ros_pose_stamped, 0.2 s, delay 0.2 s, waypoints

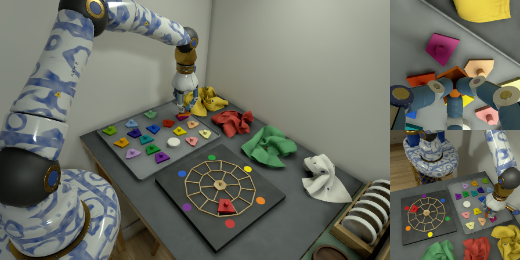R 614 40 74, 1 0 -100, -23 -97 0, 7, tips 0 -11 146, 9 5 146, -11 6 146. Base. Camera -47 -406 611, 67 40 -62, 55 -83 6
pose: {position: {x: 0.6136, y: 0.0404, z: 0.0738}, orientation: {x: -0.993, y: 0.116, z: -0.004, w: 0.001}}
gripper: {position: 0.0069}
thumb: {thumb_x: 0.0000, thumb_y: -0.0112, thumb_z: 0.1462}
index: {index_x: 0.0094, index_y: 0.0051, index_z: 0.1463}
middle: {middle_x: -0.0108, middle_y: 0.0061, middle_z: 0.1460}
base: {forward: 0.0000, left: 0.0000, turn_left: 0.000}

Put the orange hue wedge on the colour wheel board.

pose: {position: {x: 0.5673, y: -0.0491, z: 0.0741}, orientation: {x: -1.000, y: -0.007, z: -0.001, w: 0.000}}
gripper: {position: 0.0000}
thumb: {thumb_x: 0.0000, thumb_y: -0.0034, thumb_z: 0.1424}
index: {index_x: -0.0015, index_y: -0.0012, index_z: 0.1400}
middle: {middle_x: -0.0003, middle_y: 0.0005, middle_z: 0.1400}
base: {forward: 0.0001, left: 0.0000, turn_left: 0.000}
